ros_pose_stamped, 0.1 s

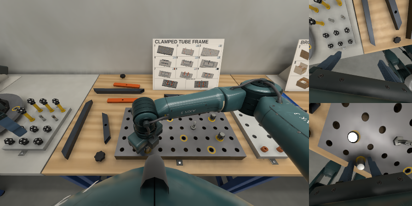R 316 28 903, 0 1 -100, 70 -71 -1, 42. L 320 431 1054, 0 0 -100, -44 -90 0, 110. Base. Head 0 45. Camera 111 0 1350, 71 0 -71, 0 -100 0
right_pose: {position: {x: 0.3161, y: 0.0283, z: 0.9035}, orientation: {x: -0.925, y: -0.380, z: -0.002, w: 0.005}}
right_gripper: {position: 0.0418}
left_pose: {position: {x: 0.3197, y: 0.4312, z: 1.0536}, orientation: {x: 0.975, y: -0.223, z: 0.000, w: 0.001}}
left_gripper: {position: 0.1100}
base: {forward: 0.0000, left: 0.0000, turn_left: 0.000}
head: {pan: 0.000, tilt: 0.785}

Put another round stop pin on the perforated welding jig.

right_pose: {position: {x: 0.3197, y: 0.0202, z: 0.9286}, orientation: {x: -0.925, y: -0.380, z: -0.002, w: 0.005}}
left_pose: {position: {x: 0.3195, y: 0.4311, z: 1.0539}, orientation: {x: 0.975, y: -0.223, z: 0.000, w: 0.001}}
base: {forward: -0.0002, left: 0.0001, turn_left: 0.000}
head: {pan: -0.002, tilt: 0.785}
